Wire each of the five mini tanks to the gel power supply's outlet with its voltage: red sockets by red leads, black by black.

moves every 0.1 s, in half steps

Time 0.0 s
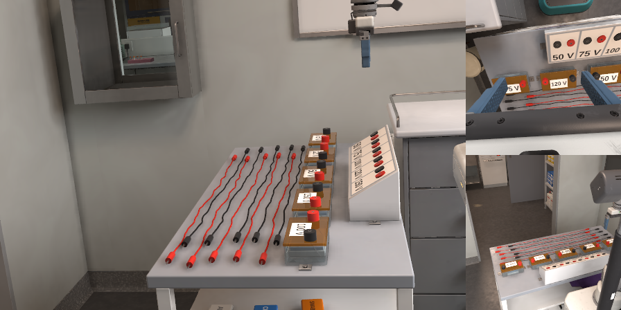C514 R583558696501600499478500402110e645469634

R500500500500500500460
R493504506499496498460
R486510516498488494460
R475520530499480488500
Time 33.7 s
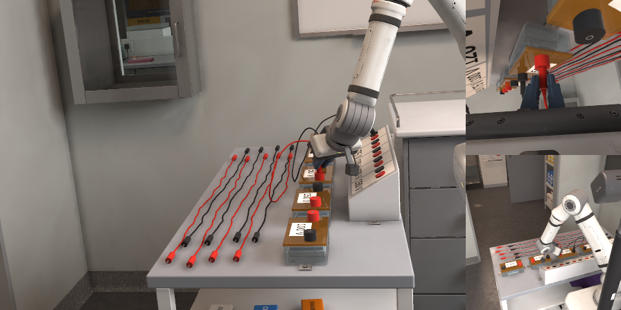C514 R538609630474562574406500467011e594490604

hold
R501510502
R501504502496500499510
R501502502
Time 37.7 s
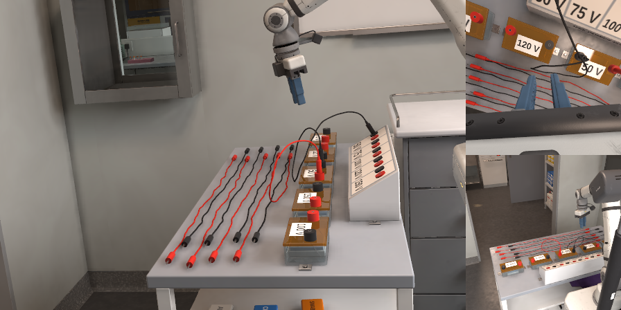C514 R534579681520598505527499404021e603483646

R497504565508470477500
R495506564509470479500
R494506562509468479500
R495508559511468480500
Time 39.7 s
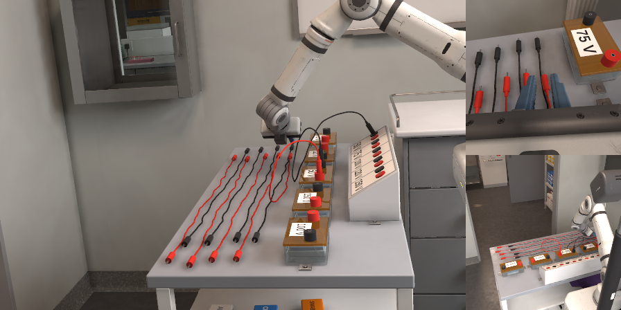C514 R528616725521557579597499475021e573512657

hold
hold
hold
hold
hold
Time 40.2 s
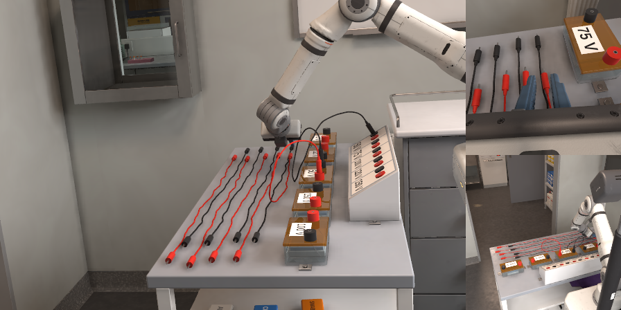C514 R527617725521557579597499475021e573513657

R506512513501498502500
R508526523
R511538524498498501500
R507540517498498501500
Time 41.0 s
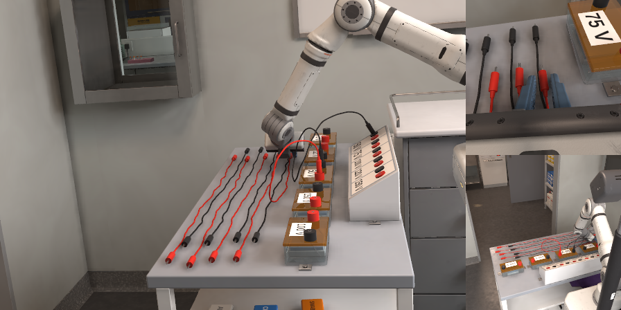C514 R529627730519558579597500477021e570519661

hold
R500500500500500500479
hold
hold
hold
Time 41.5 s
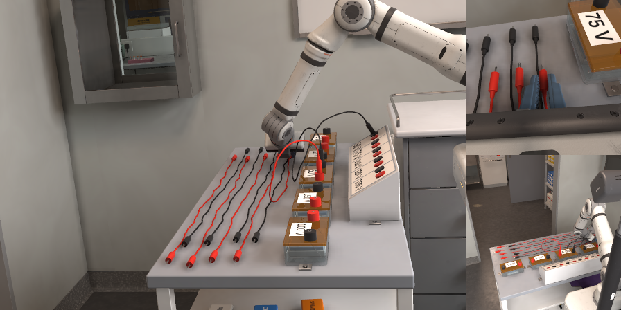C514 R529627730519558579597500477012e570519661

hold
hold
hold
hold
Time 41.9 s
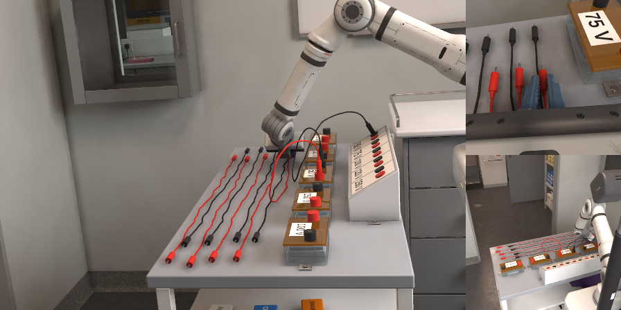C514 R529627730519558579597500477011e570519661

R501476496
R500448492498504501500
R504420482493514504500
R508408475487522506500
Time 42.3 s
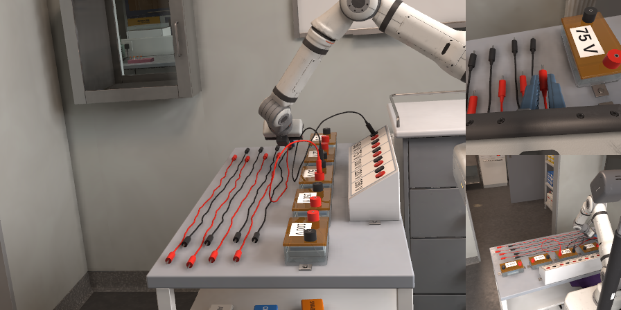C514 R530615727523560576596500471011e574513659

R511406470483528507500
R510412468482532509500
R509422466482532509500
R510426462482532511500
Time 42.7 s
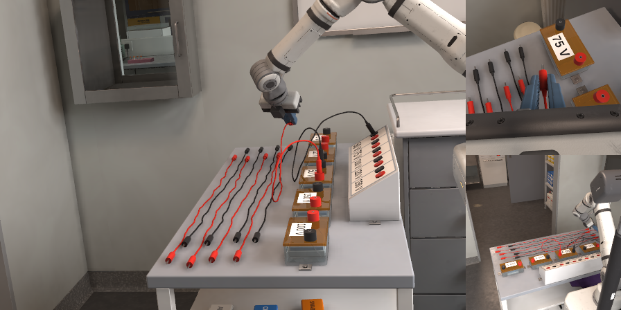C514 R532598721534571561587501450011e581502656

R511430456483534513500
R509434450483534513500
R506442445485532514500
R506448438485532514500
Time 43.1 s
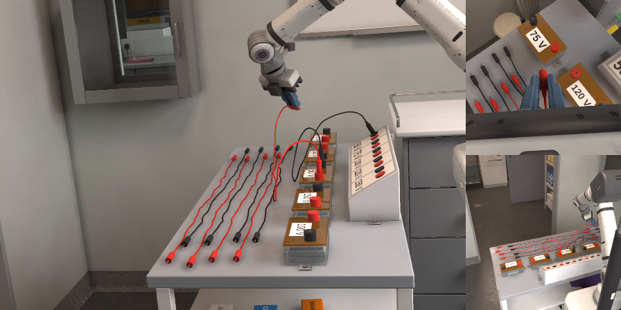C514 R533586711539580546575502433011e587496653

R511452433488532516500
R515458434488534516500
R526466437488534518500
R537472444488532518500
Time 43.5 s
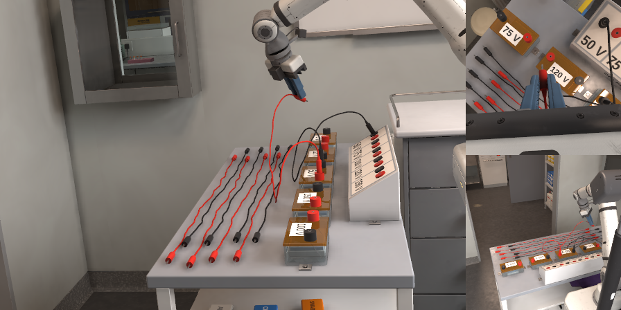C514 R537576696537589528554504416011e595489650

R548478449491532519500
R556482454491532519500
R564486460493532521500
R569488463493532521500
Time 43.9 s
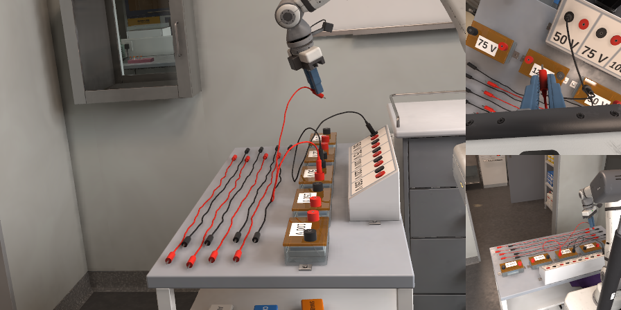C514 R550573687528595515533505406011e609480646

R573490465495532520500
R574494467497532519500
R573498470497532519500
R571500472499532521500
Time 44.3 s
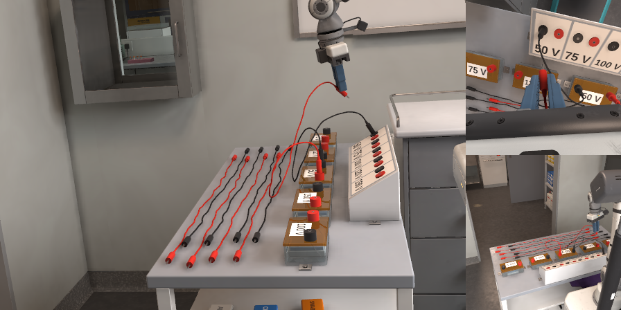C514 R565572681516598507509506401011e627472640

R566506476501532520500
R562512477501532520500
R551526480501532520500
R539542485504532522500
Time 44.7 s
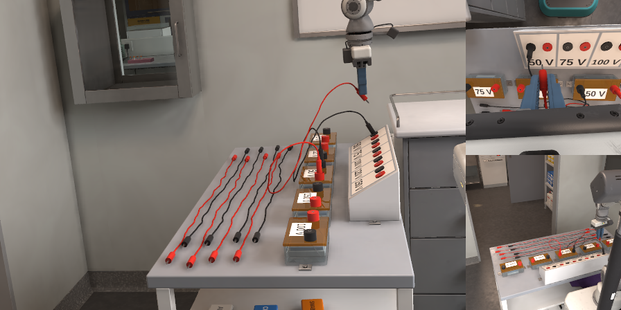C514 R577576676503600506485507401011e643469633

R523568492507530519500
R507586496507528517500
R496582499505518511500
R494564502502508506500
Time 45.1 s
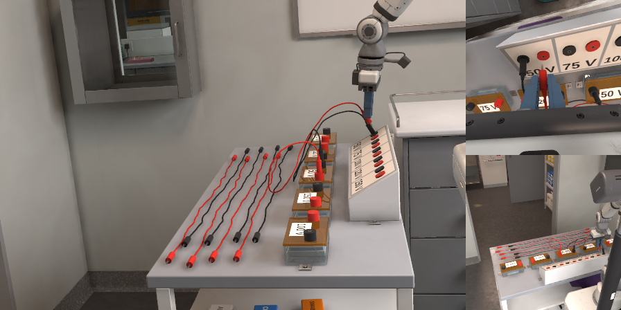C514 R578592675494599511468508406011e641470634

R496534501501502502500
hold
hold
hold
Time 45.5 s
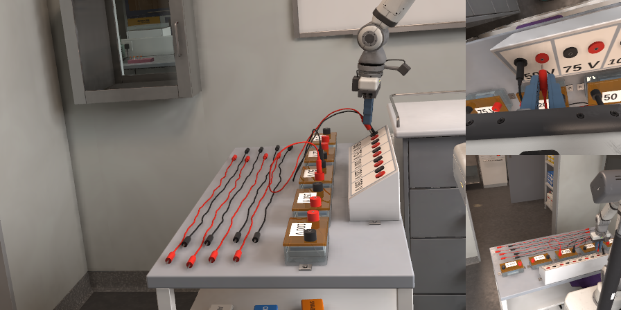C514 R578595675494599511467508406011e638470636

R504506499
R508512498
R510516497
R510516497
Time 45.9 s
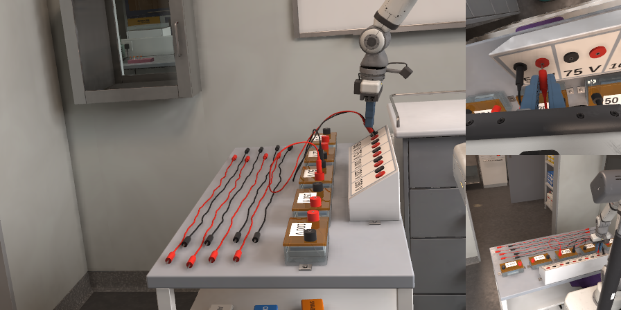C514 R580598675494599511467508406011e637470636

R508516498
R510514497
R510516497
R510518499
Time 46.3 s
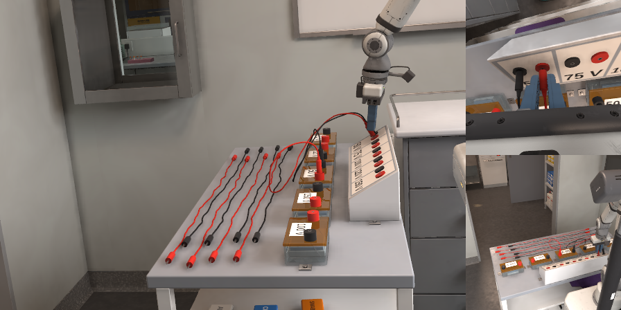C514 R581599675493599511467508406011e637470637

R512520499
R514522496
R512518497
hold
hold
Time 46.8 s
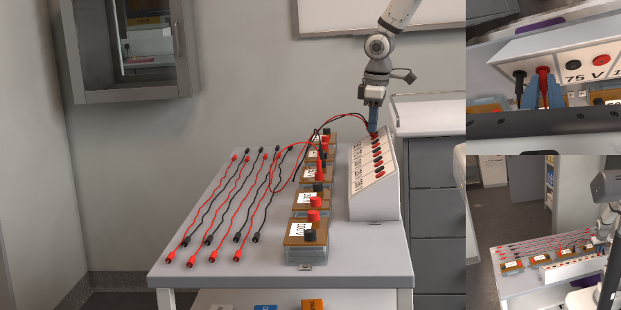C514 R581601675492599512467508406011e636470637

R508510498
R504504499497500497510
hold
hold
hold
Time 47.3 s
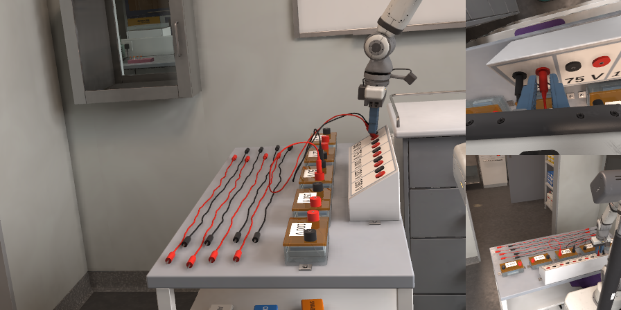C514 R582601675493599511467508406021e636471637

hold
hold
R501476496
R500450492499502498500
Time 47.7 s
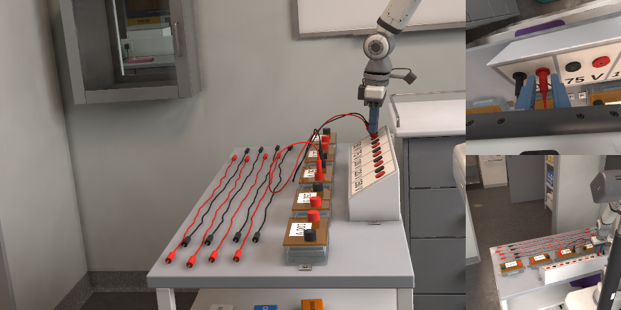C514 R582600675493599510467508406021e637470637

R495422483499508496500
R486412473495514491500
R470416458492520486500
R456432446491526482500
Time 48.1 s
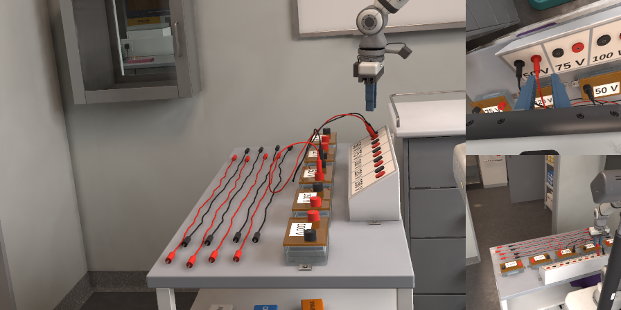C514 R579583669500600508459508409021e646469630

R445454434489530482500
R439474428487532483500
R435488420485532483500
R432496417483532482500
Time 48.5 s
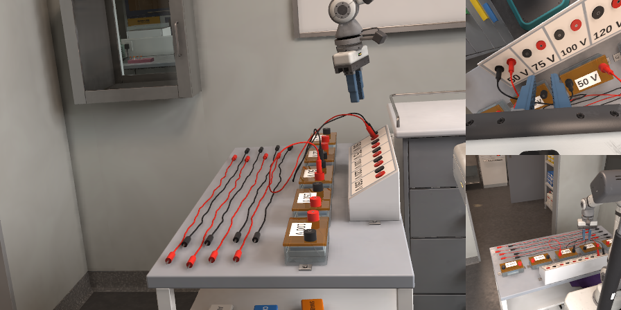C514 R567576655514599499441508420021e636470632

R429504416481530484500
R427508414482530486500
R427508414482532486500
R426508412480532487500
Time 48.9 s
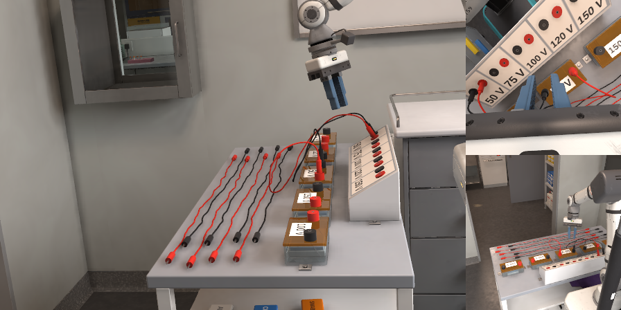C514 R553576637523596484426507434021e620474633

R424508413478532489500
R424508413478532489500
R424508411479532491500
R422508411477532492500
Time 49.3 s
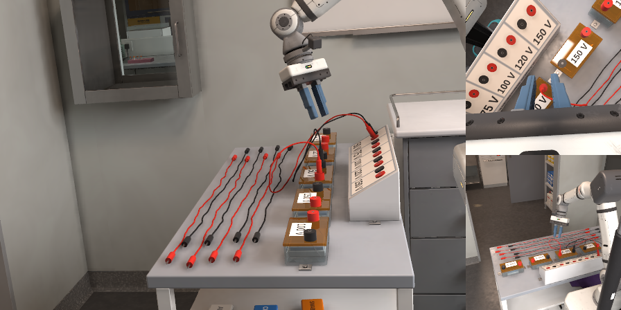C514 R538577618525591466413506451021e605480632

R422506411478532494500
R421508414478532494500
R423512415476532496500
R424518417476532496500
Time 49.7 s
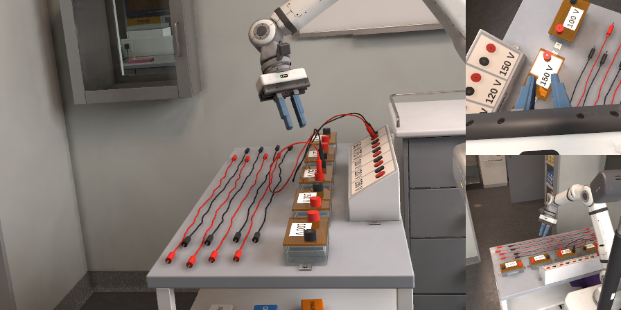C514 R522578600520583447405504470021e593487629

R427526422477532498500
R431538428475532501500
R437552436475532501500
R443564443476532502500
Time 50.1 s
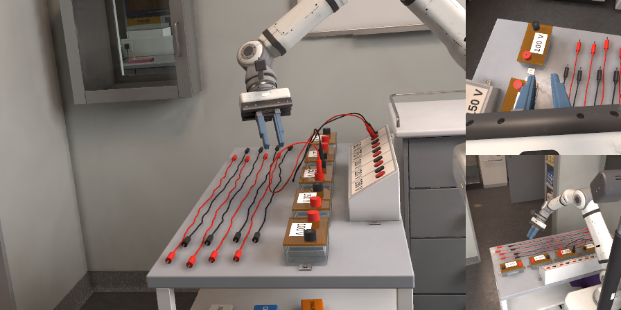C514 R508585585508572431400503491021e583495627

R449580452478532502500
R455592458478530504500
R464600468481526505500
R471600477485522504500
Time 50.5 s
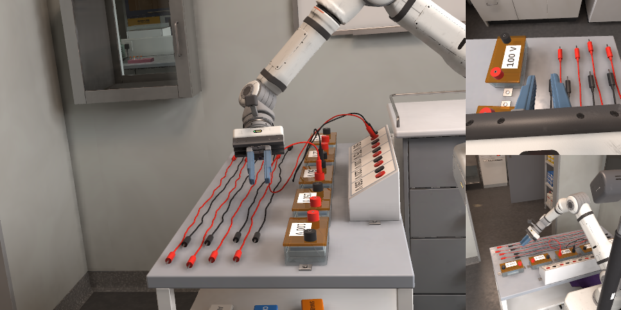C514 R499603575492561421401501511021e574505625

R482588486490516503500
R492570494
R498538499
R500514500500502500500
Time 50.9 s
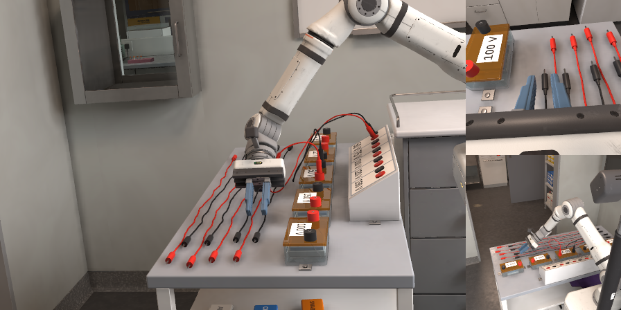C514 R497617573486557419402501517021e567514624

hold
hold
R499512490
R497526480500502500500
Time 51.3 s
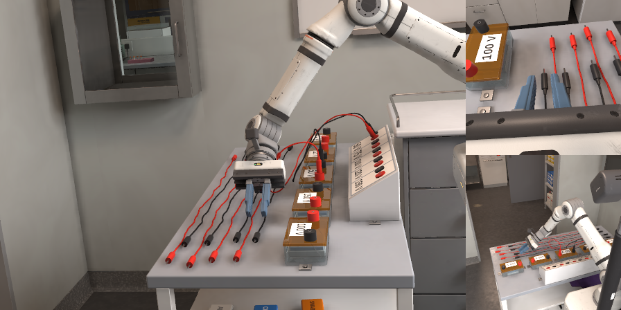C514 R497618573486557419402501518021e567514623

R496538476
R498540484
R500534492
R499524498
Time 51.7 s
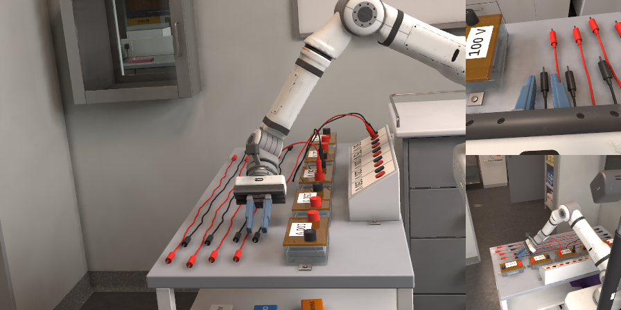C514 R496626569485557419402501519021e564519621

hold
hold
hold
R500500500502500499478
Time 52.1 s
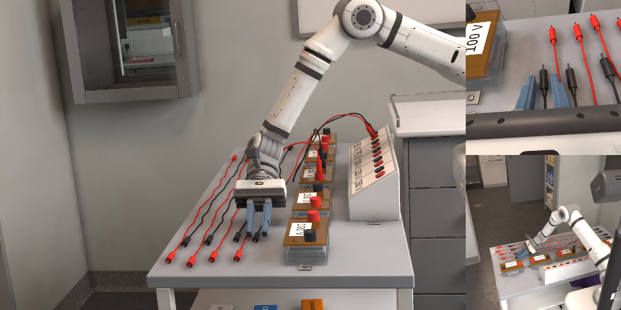C514 R496627569485557419402501519021e563520621

hold
hold
hold
hold
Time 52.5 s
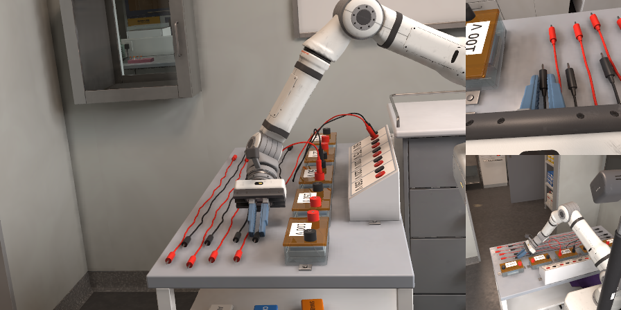C514 R496627569485558420402501519011e563520621

hold
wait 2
R501478504
R504454507504502501500
R506430515516502498500
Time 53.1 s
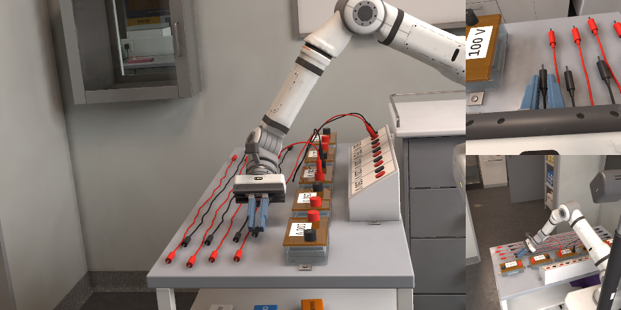C514 R496623570485559420402501519011e565517621

R510420520525502493500
R508422523533504491500
R508432523535504492500
R510440522537504492500
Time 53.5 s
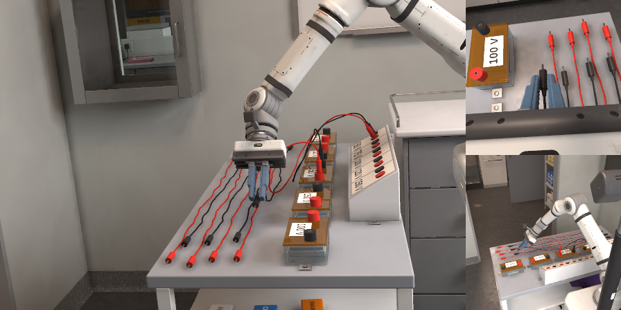C514 R498607574486575435402501522011e576502620

R511444524537504490500
R515448525535502491500
R519454526535502491500
R526460528537504490500
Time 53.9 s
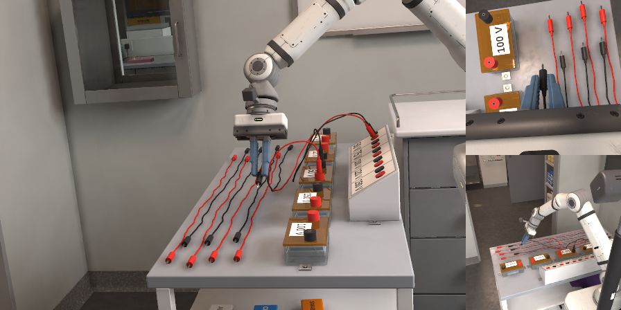C514 R501597580490590457403501524011e585494618

R529462531537504490500
R534466534537504490500
R539470535534504489500
R545476535536504488500
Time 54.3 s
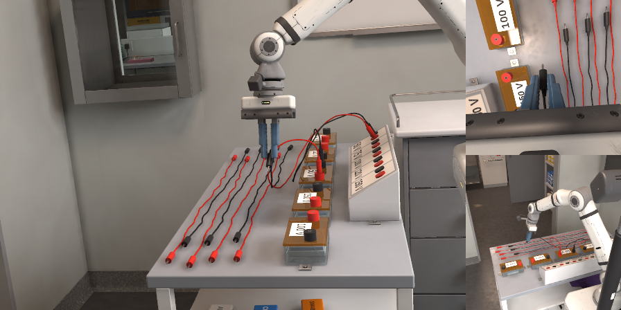C514 R508589587495598481404501527011e592489615

R547478537536504488500
R550482538536504488500
R552486540534504489500
R554490539534504489500
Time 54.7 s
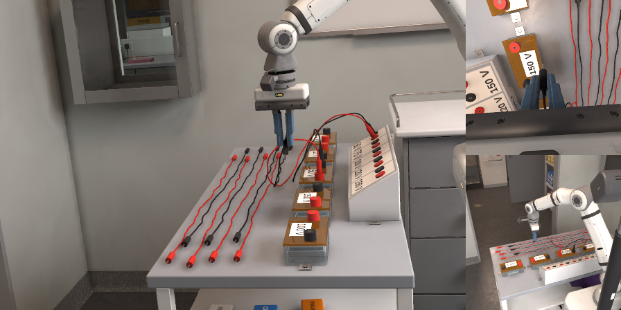C514 R518586595503600507405501530011e597486613

R554492537536504488500
R551498536536502486500
R544504533536502486500
R539516529534504487500
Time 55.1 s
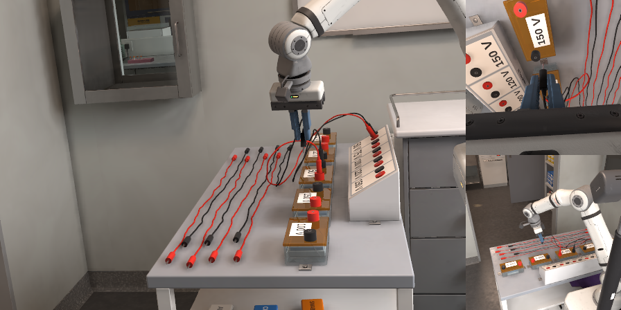C514 R528585603511594532405501532011e599485611

R532532525534504489500
R524554520534504489500
R519570516530504488500
R510570508518502491500
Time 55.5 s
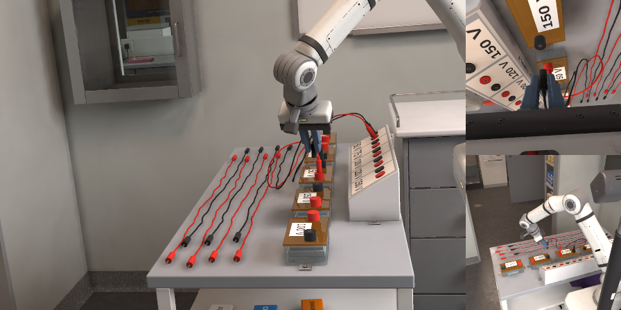C514 R533595607520583552406500535011e592491605

R505558503507500496500
R502532501502500499500
hold
R500500500
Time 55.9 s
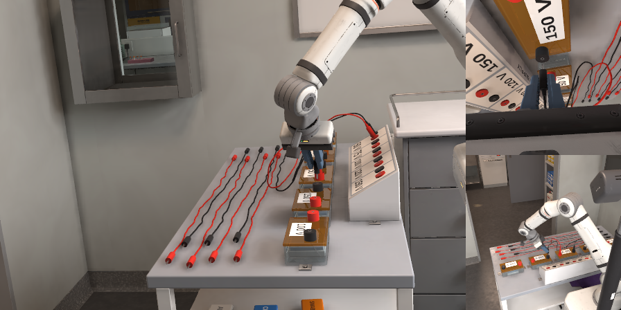C514 R534603608521580555406501535011e588496602

hold
hold
hold
R500506500
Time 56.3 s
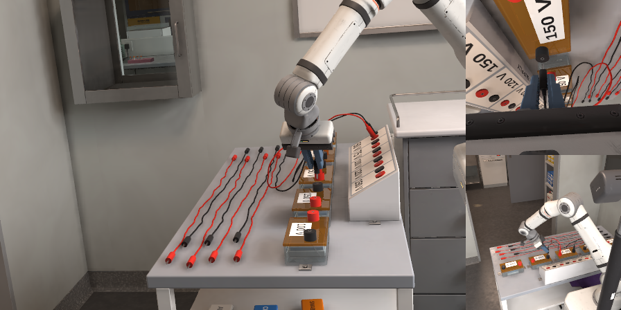C514 R534603608521581555406501535011e588495602

R500514500
R500520500
R498520501
R500518500
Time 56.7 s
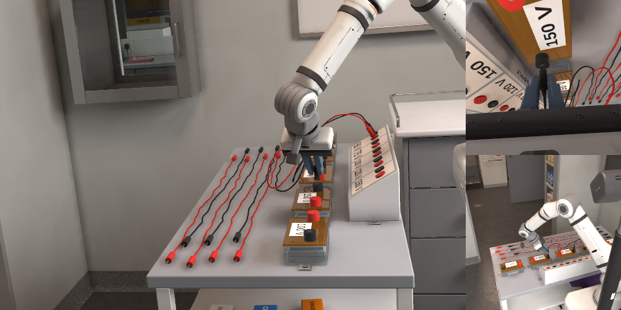C514 R534606608522580555406501535011e586497602

R500516500
R500518500
R500518500
R500522500
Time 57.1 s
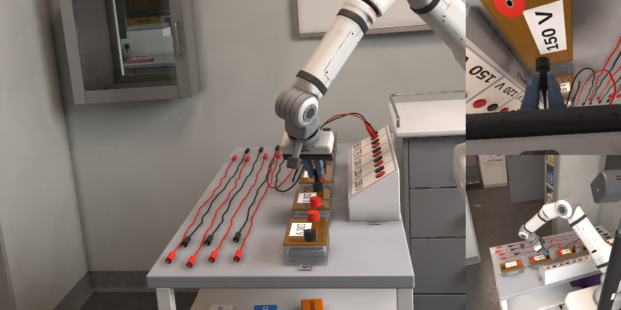C514 R534609608521580556406500535011e585498601

R500524500
hold
hold
R500512500
R500504500496500501510
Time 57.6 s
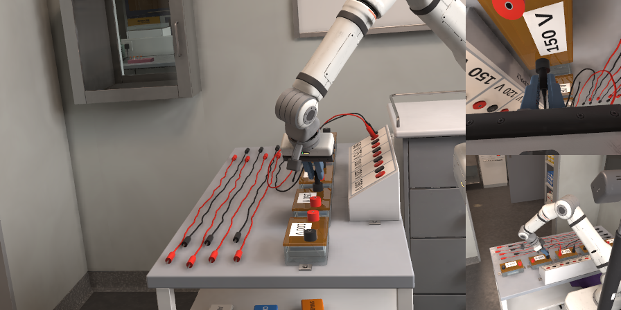C514 R534609608521580556406500535011e585499601

hold
hold
hold
R500498500
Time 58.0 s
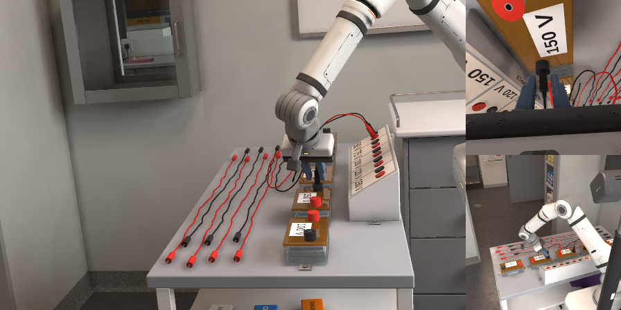C514 R534610608521580555406501535021e585499601

hold
hold
hold
R495476491500498500500
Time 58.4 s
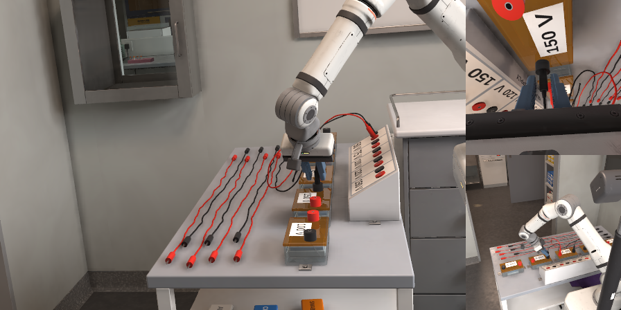C514 R534609608521581555406501535021e585498601

R491452484498496501500
R488428487492486502500
R490418501488474503500
R490420515486468504500
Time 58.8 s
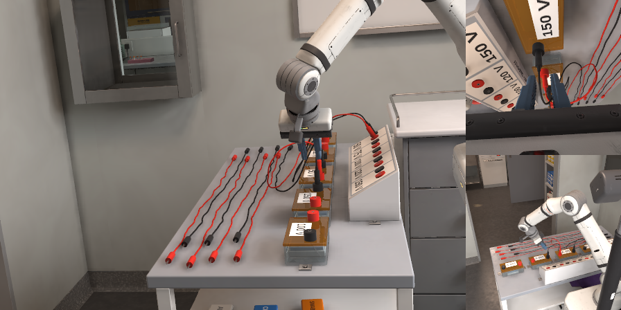C514 R531594606513584552403501523021e592492604

R494430522485466504500
R493442529484466502500
R494450533484464502500
R495458536484464500500
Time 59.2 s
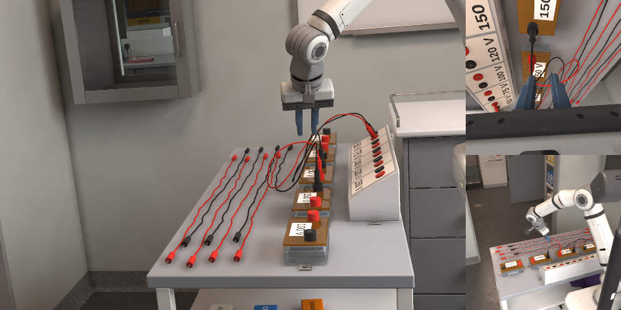C514 R530582612499590543400500497021e604482612

R498466540483466498500
R498472544483466498500
R498478546484466496500
R499482548484466496500
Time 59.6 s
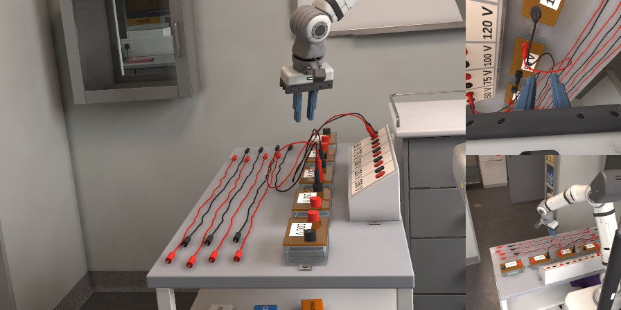C514 R529577621492595531404501473021e613477619

R499488550484464494500
R500492554484464494500
R501496558486464494500
R500500560485466492500
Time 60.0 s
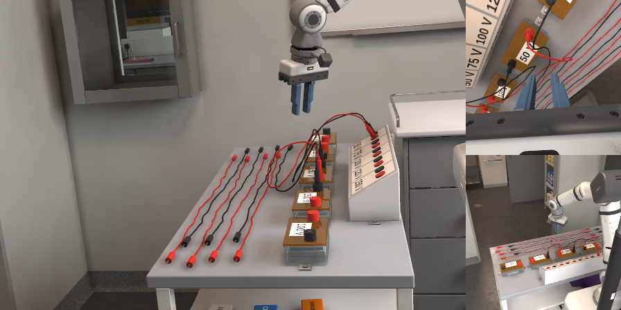C514 R529576633491598517414501449021e617475626

R502502560485466492500
R502504562487464491500
R502502562489464489500
R502504562489464489500
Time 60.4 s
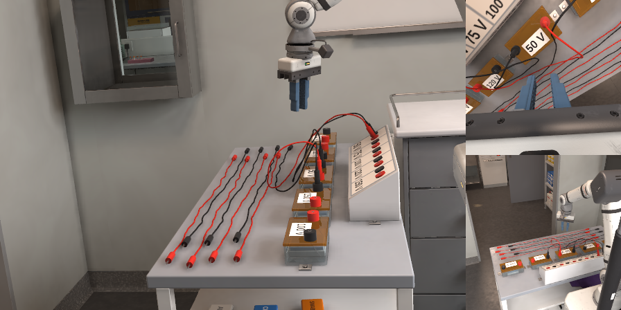C514 R529576645495600505429501429021e616475632

R502504562488464487500
R505504563490464486500
R505502563492464486500
R505504563492466486500
